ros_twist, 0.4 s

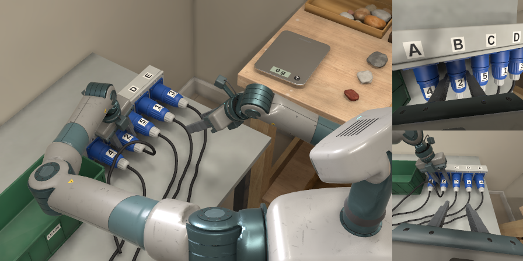R 634 263 888, 42 54 -73, 75 -66 -7, 53. L 693 482 750, 23 -16 -96, 78 -55 28, 48. Camera -478 281 2072, 68 -1 -74, -2 -100 -1

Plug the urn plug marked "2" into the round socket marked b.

right_twist: {linear: {x: 0.000, y: 0.002, z: 0.002}, angular: {x: 0.00, y: 0.00, z: 0.00}}
right_gripper: {position: 0.053}
left_twist: {linear: {x: -0.004, y: 0.006, z: 0.021}, angular: {x: 0.01, y: -0.01, z: 0.00}}
left_gripper: {position: 0.063}
